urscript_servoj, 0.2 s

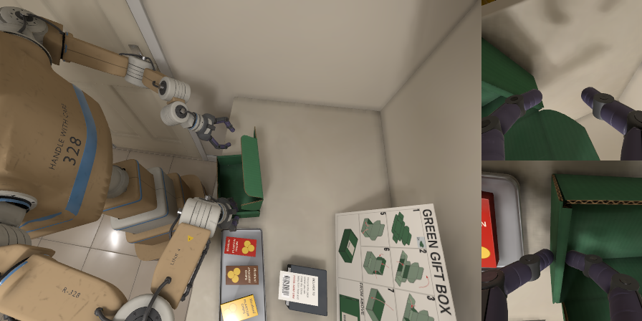R joints 78 43 -98 104 -60 -26 66, 437 -261 910, 33 8 -94, 18 97 15, 10, tips 0 -16 144, 0 11 144. L joints 48 1 -58 85 -58 -79 -13, 492 14 957, 64 -8 -77, 51 79 34, 40, tips 0 28 146, 0 -28 147. Torso joints 592. Base. Camera 442 -410 1670, 8 40 -91, 96 -28 -4
servoj([1.3672, 0.7562, -1.7187, 1.8139, -1.0519, -0.4595, 1.1581]) # right
rq_move(234) # right
set_thumb([0.000, -0.016, 0.144]) # right
set_index([0.000, 0.011, 0.144]) # right
servoj([0.8385, 0.0189, -1.0051, 1.4775, -1.0050, -1.3704, -0.2250]) # left
rq_move(174) # left
set_thumb([0.000, 0.028, 0.146]) # left
set_index([0.000, -0.028, 0.147]) # left
set_torso([0.592])
set_base([0.000, 0.000, 0.0000])

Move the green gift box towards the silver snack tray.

servoj([1.3593, 0.7563, -1.7202, 1.8072, -1.0399, -0.4644, 1.1470]) # right
rq_move(180) # right
set_thumb([0.000, -0.029, 0.146]) # right
set_index([0.000, 0.026, 0.146]) # right
set_base([0.000, 0.000, 0.0001])
